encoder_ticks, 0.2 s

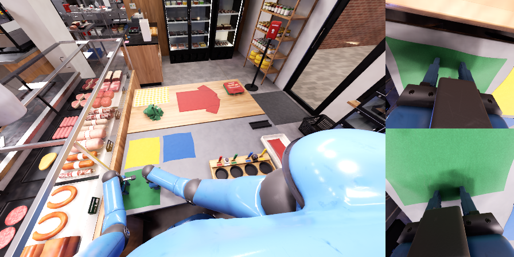R joints -41 26 45 0 -72 -37, 445 100 13, 0 0 -100, 98 -21 0, 46. L joints 11 12 67 0 -79 67, 488 298 13, 0 0 -100, 98 -20 0, 46. Torso joints 816. Base. Camera 100 -29 938, 60 -23 -77, -36 -93 0
1584,2347,2563,2048,1234,1624,46,2178,2187,2805,2049,1150,2808,46,816,0,0,2048

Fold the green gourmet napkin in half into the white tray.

1584,2352,2548,2048,1244,1625,45,2179,2188,2796,2049,1159,2807,44,816,0,0,2048
